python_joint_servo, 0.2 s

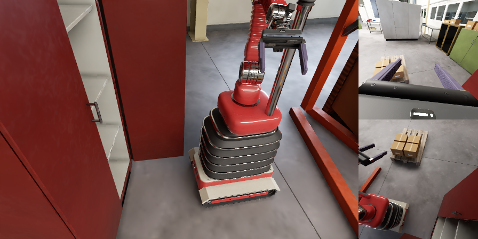R joints -72 -29 122 -7 15 -170, 181 476 1316, 32 89 -32, 93 -35 -5, 115. Camera 629 1076 1685, -13 -74 -66, -98 18 0
arm.servo_j([-1.263, -0.509, 2.137, -0.120, 0.268, -2.960])
arm.gripper.move(0.115)

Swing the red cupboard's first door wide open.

arm.servo_j([-1.171, -0.475, 2.091, -0.131, 0.333, -2.919])
arm.gripper.move(0.111)
